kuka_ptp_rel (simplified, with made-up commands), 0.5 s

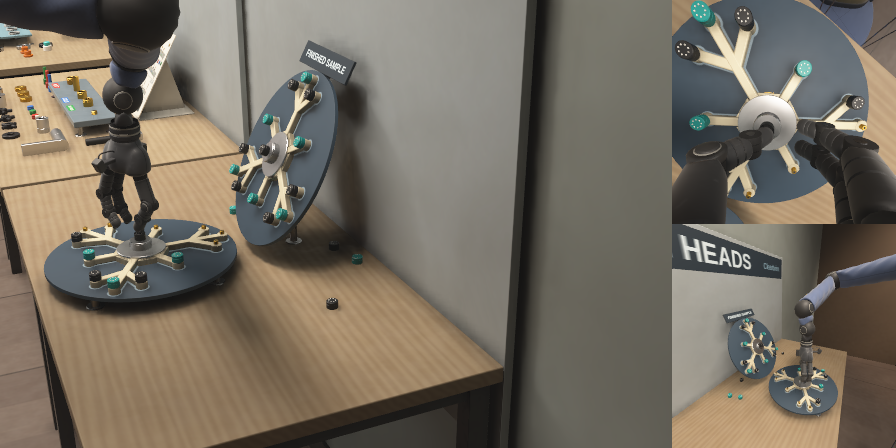R joints 73 67 -99 120 -69 -15 49, 540 -389 109, 0 7 -100, -1 100 7, 29, tips 0 -26 176, 15 26 178, -15 25 178. Torso joints 896. Base. Camera -594 -1781 822, 73 56 -39, 60 -80 -2

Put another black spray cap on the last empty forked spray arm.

PTP_REL {A1 2.72, A2 4.90, A3 0.98, A4 -0.02, A5 -2.21, A6 2.86, A7 5.24}
GRIP(31.1)
SET_thumb({thumb_x 0.0, thumb_y 4.2, thumb_z -1.7})
SET_torso({t1 2.0})
